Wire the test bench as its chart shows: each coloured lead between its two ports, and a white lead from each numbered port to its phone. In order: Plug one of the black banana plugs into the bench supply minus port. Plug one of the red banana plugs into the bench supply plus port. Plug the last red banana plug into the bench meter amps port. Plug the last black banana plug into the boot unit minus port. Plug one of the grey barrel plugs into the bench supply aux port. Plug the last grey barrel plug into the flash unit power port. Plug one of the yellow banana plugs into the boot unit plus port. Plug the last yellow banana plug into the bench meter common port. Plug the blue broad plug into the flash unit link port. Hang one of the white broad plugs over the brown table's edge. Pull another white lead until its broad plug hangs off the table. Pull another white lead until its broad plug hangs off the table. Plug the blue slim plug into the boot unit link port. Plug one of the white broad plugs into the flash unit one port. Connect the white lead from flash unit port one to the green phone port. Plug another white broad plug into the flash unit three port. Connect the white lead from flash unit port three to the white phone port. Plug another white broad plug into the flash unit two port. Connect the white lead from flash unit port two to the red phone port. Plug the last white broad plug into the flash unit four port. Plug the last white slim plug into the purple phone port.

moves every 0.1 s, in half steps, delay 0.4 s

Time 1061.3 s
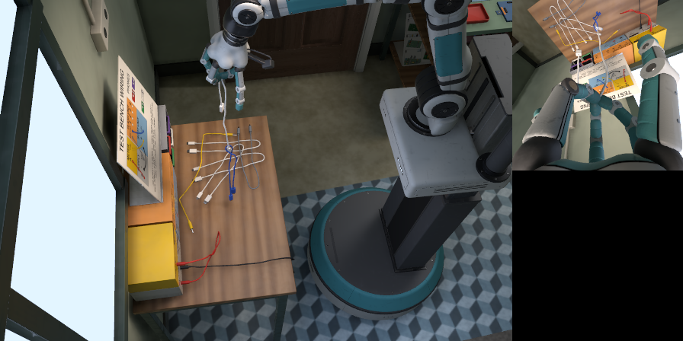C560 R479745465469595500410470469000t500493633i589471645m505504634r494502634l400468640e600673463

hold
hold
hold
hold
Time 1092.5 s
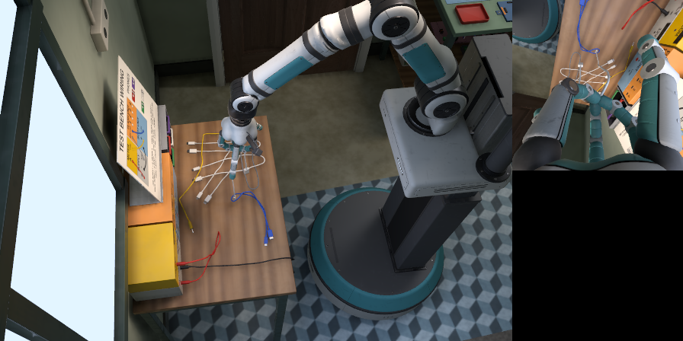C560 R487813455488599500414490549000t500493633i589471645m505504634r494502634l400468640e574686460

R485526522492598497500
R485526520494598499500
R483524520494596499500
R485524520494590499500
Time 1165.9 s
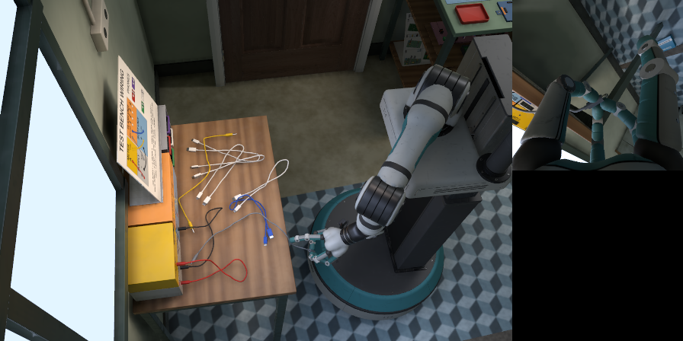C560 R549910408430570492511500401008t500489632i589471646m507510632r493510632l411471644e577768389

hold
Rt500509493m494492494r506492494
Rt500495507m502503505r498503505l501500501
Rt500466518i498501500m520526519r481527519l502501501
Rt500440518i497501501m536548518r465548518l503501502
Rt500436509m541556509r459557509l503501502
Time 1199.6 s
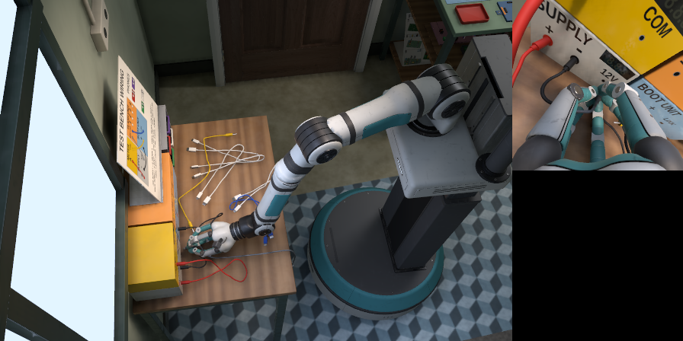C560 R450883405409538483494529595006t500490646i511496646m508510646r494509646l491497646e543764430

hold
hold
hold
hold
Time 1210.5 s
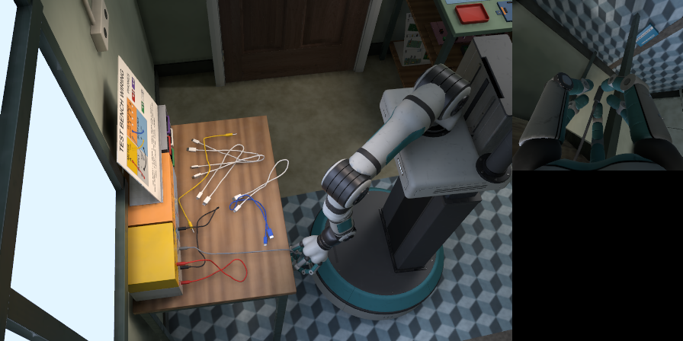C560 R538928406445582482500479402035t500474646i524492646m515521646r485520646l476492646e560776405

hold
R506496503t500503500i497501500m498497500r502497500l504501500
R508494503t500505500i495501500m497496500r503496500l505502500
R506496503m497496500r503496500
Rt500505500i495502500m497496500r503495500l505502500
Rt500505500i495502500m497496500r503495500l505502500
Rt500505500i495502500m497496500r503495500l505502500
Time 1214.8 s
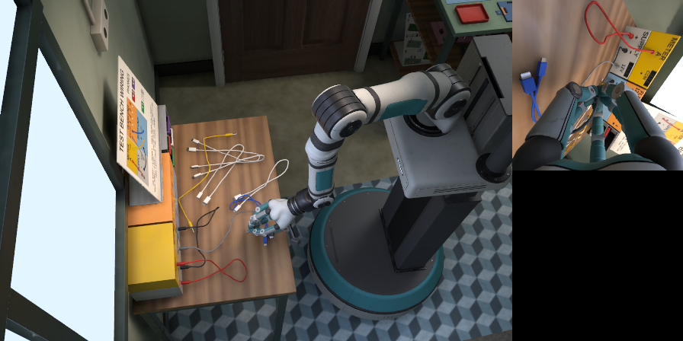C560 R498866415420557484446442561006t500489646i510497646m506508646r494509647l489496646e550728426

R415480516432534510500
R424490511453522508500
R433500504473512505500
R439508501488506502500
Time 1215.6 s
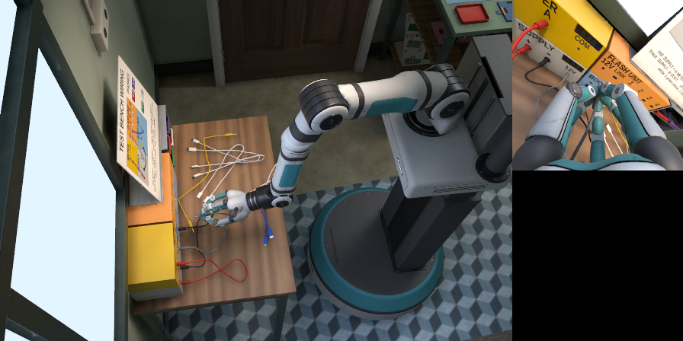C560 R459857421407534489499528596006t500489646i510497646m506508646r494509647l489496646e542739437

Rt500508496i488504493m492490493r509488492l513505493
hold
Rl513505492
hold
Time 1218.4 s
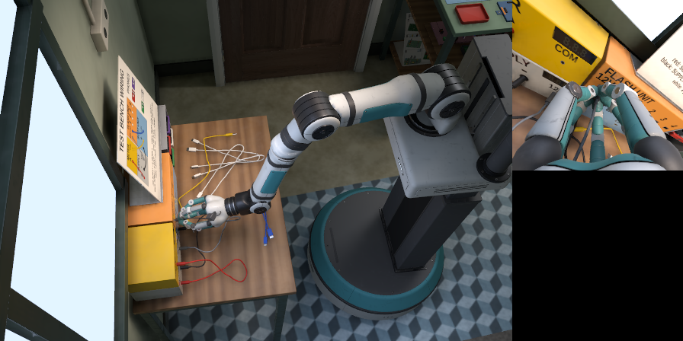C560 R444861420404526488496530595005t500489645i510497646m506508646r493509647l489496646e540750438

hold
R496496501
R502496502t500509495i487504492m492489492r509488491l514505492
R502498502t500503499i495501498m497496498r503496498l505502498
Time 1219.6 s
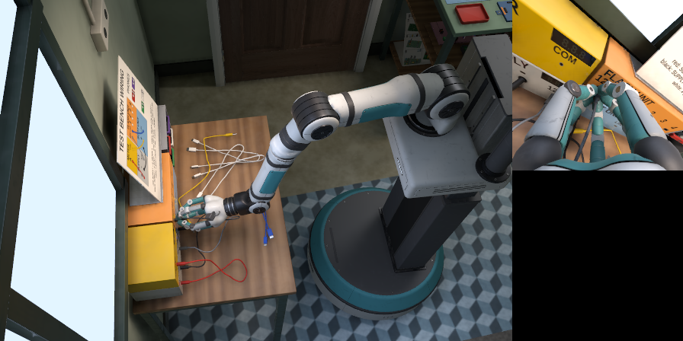C560 R443861420404526488496530595010t500487646i512496646m507510646r492511647l487495647e540750438

hold
Ri501500500m501502500l499500500
R504496500t500498500i501499500m501502500r499501500l498500500
R516492502t500495500i504498500m503505500r497504500l495499500
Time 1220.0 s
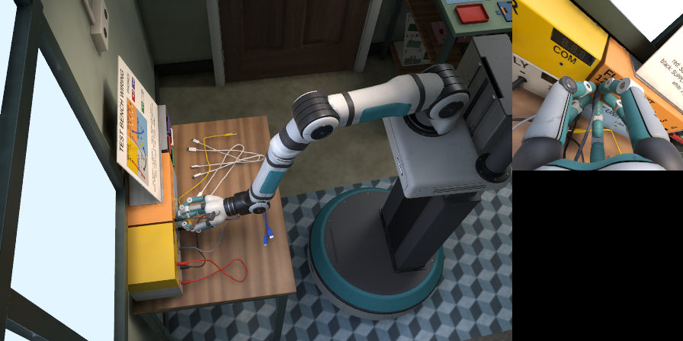C560 R443861420404526488496530595026t500479646i520494646m512516646r487517646l480493646e540750438

R530486506t500494500i505498500m503505500
R543478507500500498500m503504500r497504500
R552468506
R562452508501500494500
R571434511501500488500
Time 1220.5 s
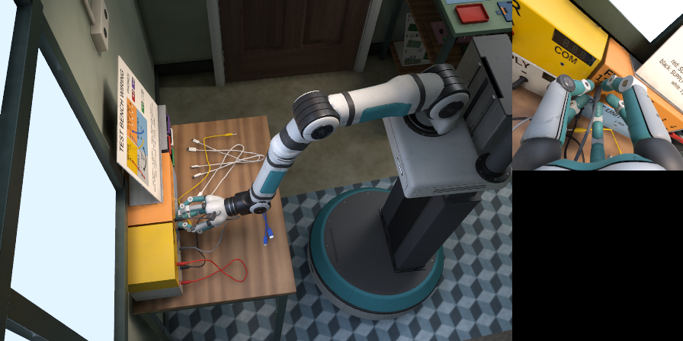C560 R445860420404526488496530595030t500477646i522493646m513518647r486519646l478493646e540749438

R579424526498500486500
R583426545494502483500
R573446574486504482500
R564468599480508481500
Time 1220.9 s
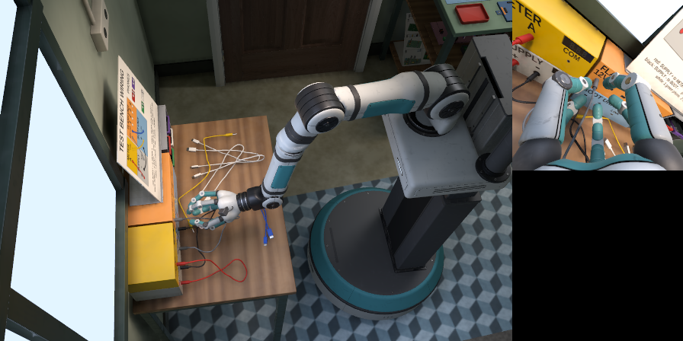C560 R456854421405528488497530595040t500472646i526491646m516522647r484522646l474492646e542738437

R559484612476510481500
R554488614474512481500
R554490616474514483500
R556490616474518485500
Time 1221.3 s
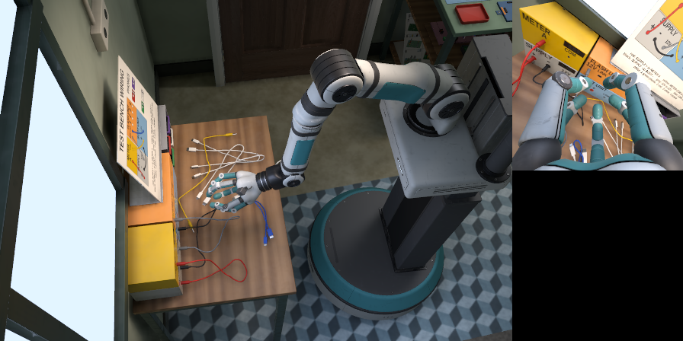C560 R474839433410541487503537593040t500472646i526491646m516522647r484523647l474492646e550712448

R556492614474520485500
R553490611475520487500
R549490605477518489500
R545492592479518491500
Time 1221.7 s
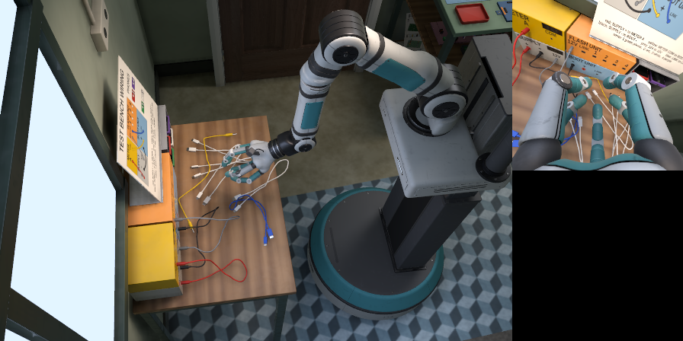C560 R486837458414550487518552584040t500472646i526491646m516522647r484523647l474492646e555704468

R534494567485514494500
R521496539492508497500
R510498517
R503498504500502500500
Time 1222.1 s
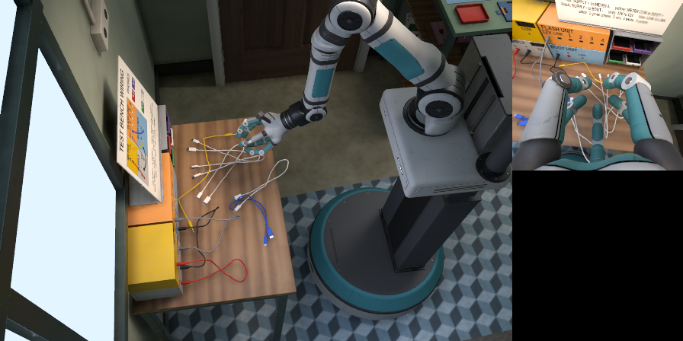C560 R497835481418556489534564569040t500472646i526491646m516522647r483523647l474492646e563699486

hold
hold
hold
hold
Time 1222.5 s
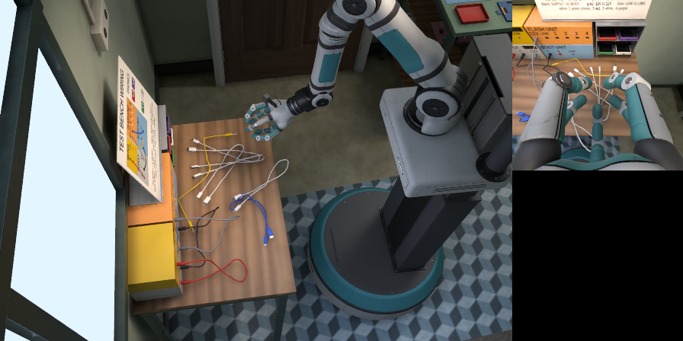C560 R501835489418557490539567563040t500472646i526491646m516522647r483523647l474492646e565698489

hold
R502498498
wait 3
Rt500497501i505499502m502502501r498502501l495498502
Rt500482505i519494505m511514505r490514505l480494505
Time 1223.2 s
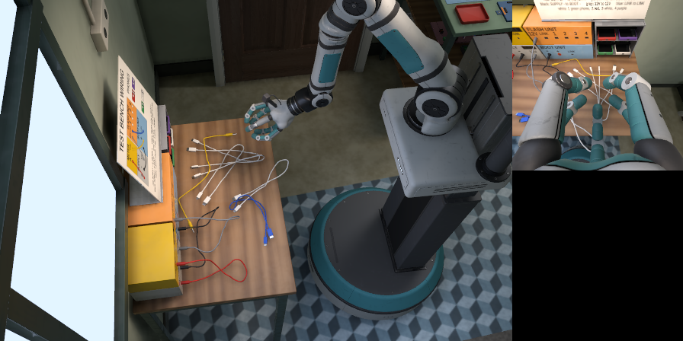C560 R501835489418557491539567563040t500472646i526491646m516522647r483523647l474492646e565698489

Rt500465505i558481501m524532505r477532505l442481500
Rt500447500i576475486m528539501r472539501l424475485
Rt500455496i565479479m527538496r473538496l435479479
Ri537488480m517525494
Rt500488497i515495488r491513496
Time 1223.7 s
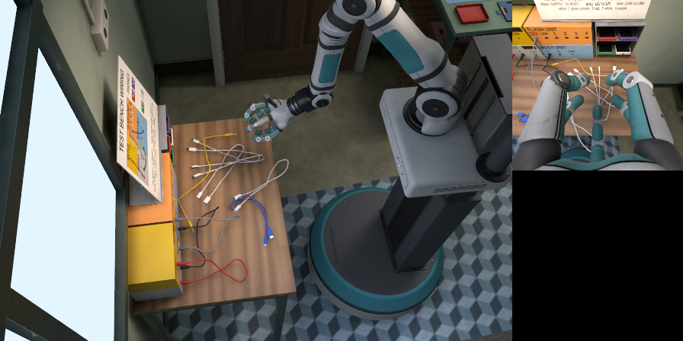C560 R501835489418557491539567563071t500456651i545485652m526535651r475535651l454485652e565698489

Ri507498494l493498495
Rt500498499l496499497
hold
R500498502504496499500t500505500m498497500r502497500
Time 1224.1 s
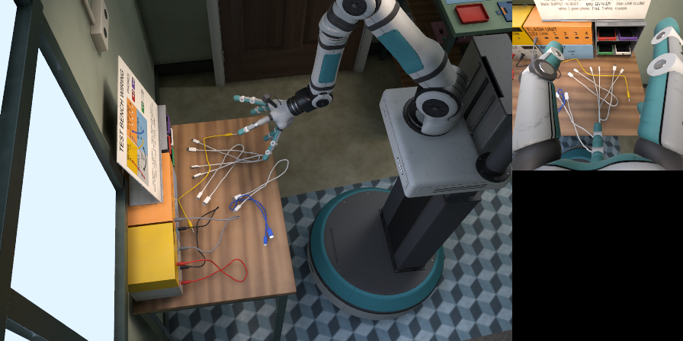C560 R501835489418557491539567563158t500411647i609464632m551571647r449571648l391465632e565698489

R498500504514492498500t500508500m496494500r504494500
R495504507531482496500t500511500m495492500r505492500
R493510511549470492500t500511500m494491500r506492500
R490514517562458488500t500509500m494491500r506492499
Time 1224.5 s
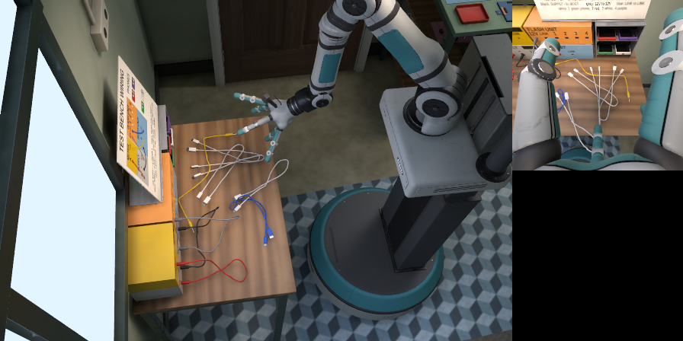C560 R500835489419558490539566565158t500410647i612464629m552572647r448572647l387464629e565698489

R487514521570450485500t500506500m494491500r506492499
R485514522573446483500t500505500m493491500r506492500
R485516520573442479500t500505500m493491500r506492500
R486516518569440478500t500506500m493491500r506491500
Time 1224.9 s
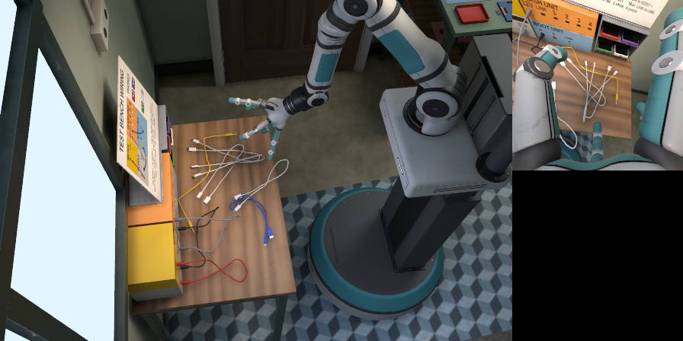C560 R498837491424564494525537589137t500424647i612464629m545562647r455562647l387464629e565697487

R486514518563442478500t500507500m493491500r506491500
R486514518557446477500t500508500m493491500r507491500
R488512517551450478500t500508500m493490500r507491500
R490512515547452480500t500508500m493490500r507490500
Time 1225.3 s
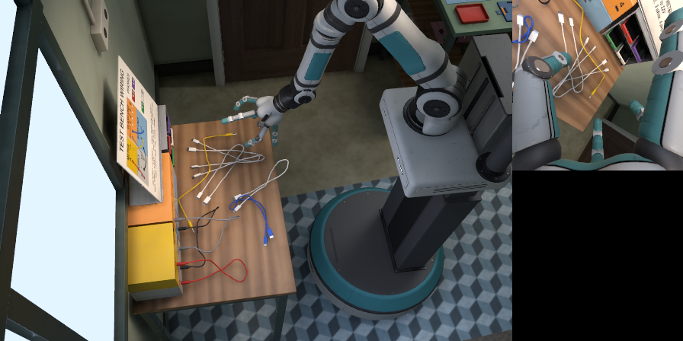C560 R495841496433574501489489599118t500430647i612464629m538552647r461553647l387464629e565697485

R490510513541454479500t500508500m493490497r507490499
R490510513535454478500t500508499m493490492r507490494
R490510515531454478500t500510500m493490489r507490491
R490512517527452479500t500510500m494491489r507491488
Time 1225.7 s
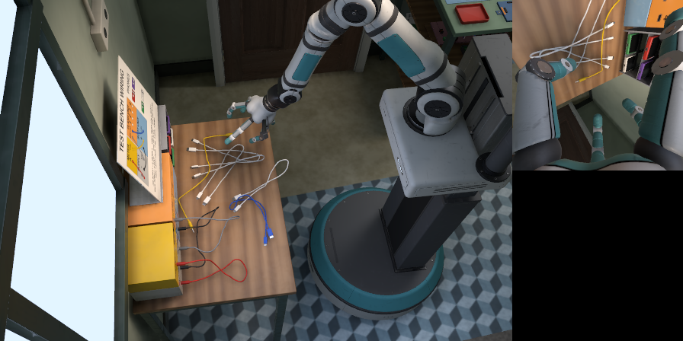C560 R492845500445583510444455570092t500440647i612464629m529540647r470542647l387464629e563698483

R488512517525450479500t500511497m494492493r506492491
R488512517525448479500t500511492m494492496r506492494
R490512517523444477500t500511489m495493499r506492498
R490512519521440476500t500511489m496495499r504495499
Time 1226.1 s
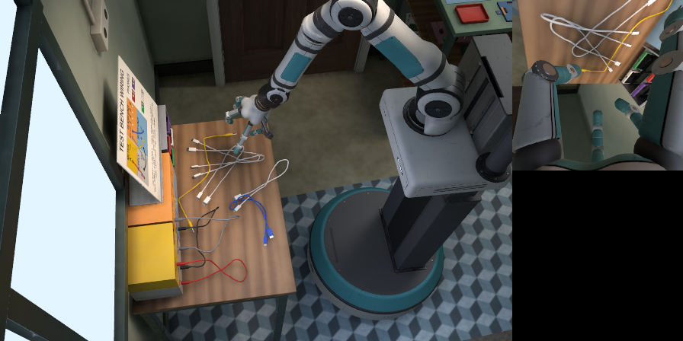C560 R490848503455588512418453534063t500451647i612464629m520528636r479529638l387464629e560701482

R487514521519438476500t500511493r503496500
R485516522517430474500t500510497
R483516524520424472500t500507499
R483518524520418472500t500501501
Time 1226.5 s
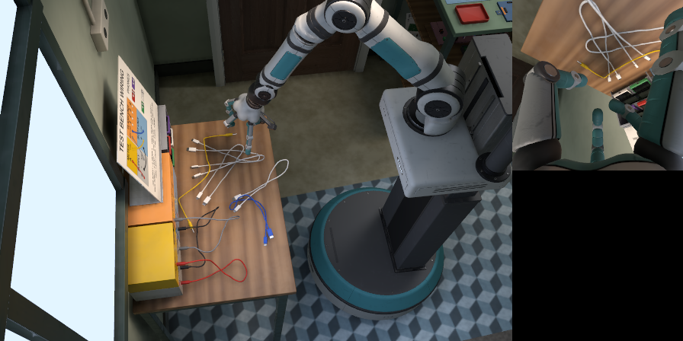C560 R487851506465593512407467488040t500466636i612464629m514520633r485520633l387464629e558705484

R483520522516414470500t500500498i498500502m497496497r503496497l501500501
R483518522509416473500t500503500i500500499m500499500r500500499l500499500
R483518524505418476500r499500500
R485522524500420480500l500500499
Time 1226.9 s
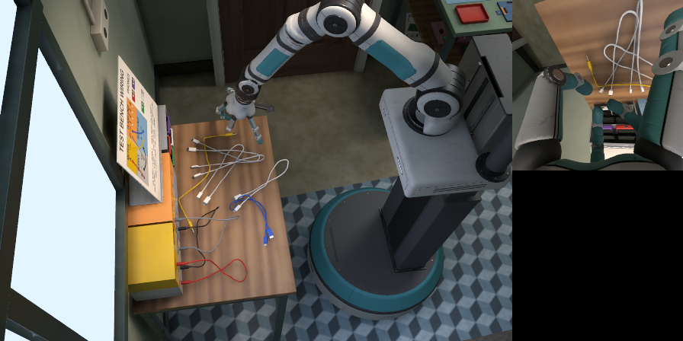C560 R483856511479597509424490435031t500475633i612464629m513519633r487518633l387464629e553712487

R485530522496422481500t500501500r499501501
R488544517494438485500i502499498l499500499
R493558509495458491500i502499498m500501500
R497566506498478498500l498499498
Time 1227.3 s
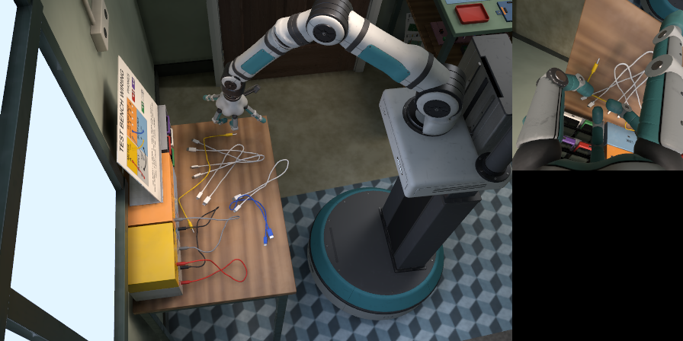C560 R480860516492600506469503405028t500477633i610464632m513517632r487518632l388463630e550719489

R500566502i504499496l496499496
R502554500
R502538498
R502520498i502499498
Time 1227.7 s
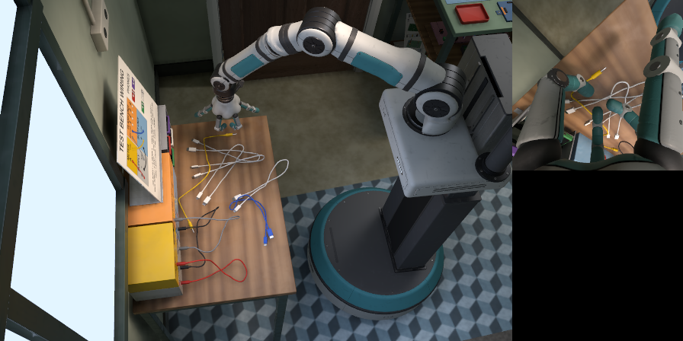C560 R478873519501600500511500401029t500478633i608465633m513518632r487518632l390464632e544737493

hold
R502498500
Ri504499496
hold
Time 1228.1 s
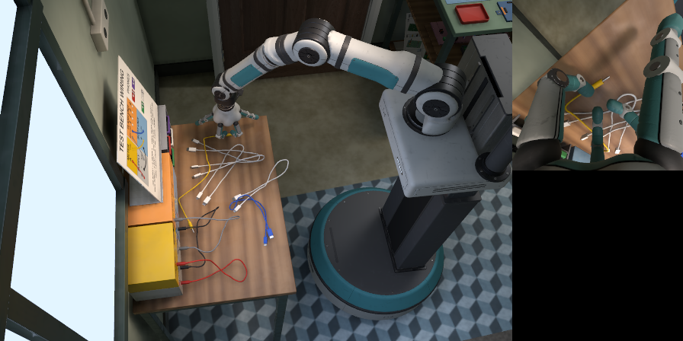C560 R478882519500600501511500401029t500478633i609465633m513518632r487518632l389464631e543744494

hold
R502510498
R502520498
R500528500498498500500
R500530500
R502528498
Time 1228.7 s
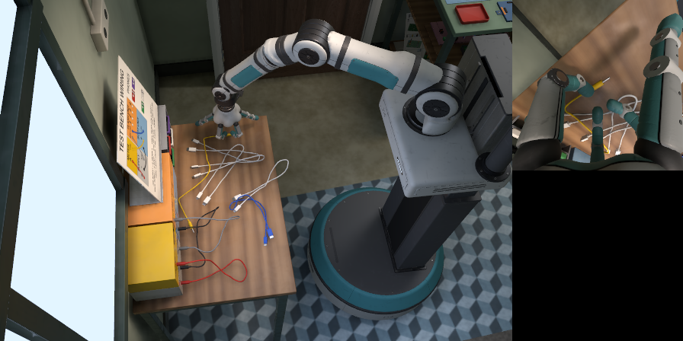C560 R478882519500600501511501401029t500478633i609465633m513518632r487518632l389464631e543745494

R502520498
R502514500
R502510500
R500504500
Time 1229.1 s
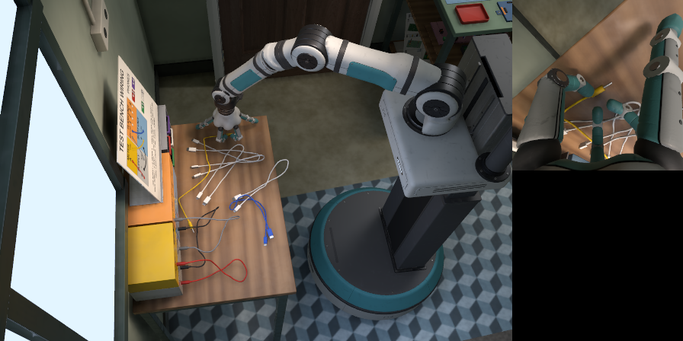C560 R478888519500600500512500401029t500478633i608465633m513518632r487518632l389464631e542750494

hold
hold
Rt500502500m499499500r501499500l498499498
Rt500505500m497496500r503496500
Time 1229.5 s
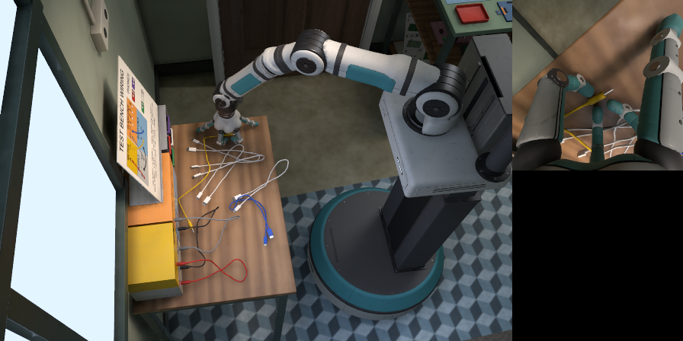C560 R478892519500600500512500401029t500478633i608465633m513518632r487518632l389464631e542754494

hold
Rt500505500m497496500r503496500
Rt500505500m497496500r503496500
Rt500505500m497496500r503496500
Rt500505500m497496500r503496500
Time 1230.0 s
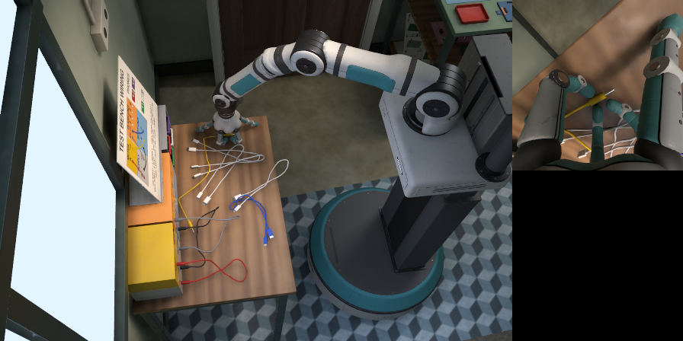C560 R477892519500600500512500401024t500481633i609465633m512517633r488516633l389464631e542754494

Rt500505500m497496500r503496500
Rt500500499m499498500r500500499
Rt500505496i503499497m498496496r503496496l500500499
Rt500509491i500500499m495492492r505492492l502501502
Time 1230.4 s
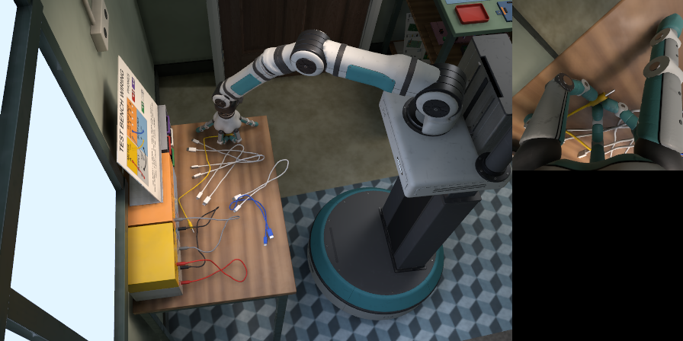C560 R477892519500600500512500401013t500487633i609465633m508512633r491512633l389464631e542754494

Rt500513489i497501502m493490490r507490491l505502505
Ri495501504l506502505
Rt500511491i495501504m494491492l507502505
R502500498t500511492i495501504l506502505
Rr506490492l506502505
